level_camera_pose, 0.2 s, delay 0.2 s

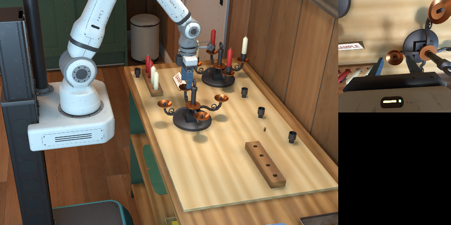R 91 869 1666, -1 100 0, 24 0 -97, 64. Base. Camera 998, 1 52 85, 100 -3 0
R523717667499600500524500403064 B500500500

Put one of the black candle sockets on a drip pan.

R538700672500600500524500403043
